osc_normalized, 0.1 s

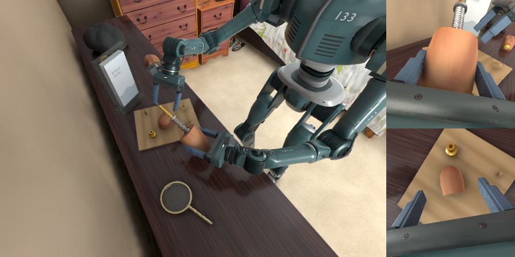R 590 -206 983, 44 23 -87, 46 -89 0, 86. L 584 -8 972, 47 -88 -9, -88 -47 -4, 75. Camera 762 301 1520, -29 -51 -81, -83 55 -5

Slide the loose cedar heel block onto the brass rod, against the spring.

[0.011, 0.006, -0.042, 0.000, 0.000, 0.000, -0.57, 0.000, 0.000, 0.000, 0.000, 0.000, 0.000, -0.15]
